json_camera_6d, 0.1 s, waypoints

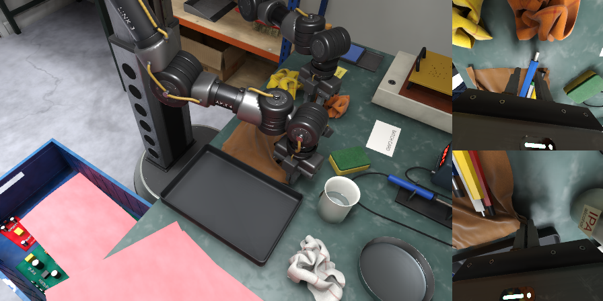R 173 72 841, 0 61 79, 75 52 -40, 3. L 254 -133 947, 0 61 79, 65 61 -46, 29. Base. Camera 741, 0 -61 -79
{"right": {"position": [0.173, 0.072, 0.841], "rotation": [0.661, -0.594, 0.459, 0.750, 0.524, -0.403], "gripper": 0.003}, "left": {"position": [0.254, -0.133, 0.947], "rotation": [0.763, -0.511, 0.397, 0.647, 0.605, -0.464], "gripper": 0.029}, "base": [0.000, 0.000, 0.000]}

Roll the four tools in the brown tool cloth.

{"right": {"position": [0.177, 0.082, 0.848], "rotation": [0.628, -0.615, 0.477, 0.778, 0.492, -0.390], "gripper": 0.003}, "left": {"position": [0.254, -0.133, 0.947], "rotation": [0.759, -0.514, 0.399, 0.651, 0.602, -0.462], "gripper": 0.029}, "base": [0.000, 0.000, 0.000]}
